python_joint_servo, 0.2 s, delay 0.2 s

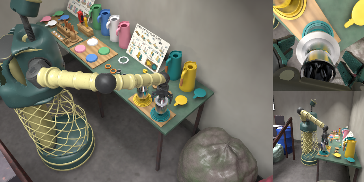R joints 114 36 40 82 -63 -60 -37, 866 -333 175, 1 0 -100, 92 -39 1, 112. Torso joints 697. Base. Camera 471 -1505 1665, 12 65 -75, 98 -19 -1
arm.servo_j([1.982, 0.634, 0.694, 1.425, -1.100, -1.043, -0.650])
arm.gripper.move(0.112)
torso.move(0.697)
base.move(0.000, 0.000, 0.000)

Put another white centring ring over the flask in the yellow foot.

arm.servo_j([2.014, 0.645, 0.711, 1.436, -1.100, -1.083, -0.647])
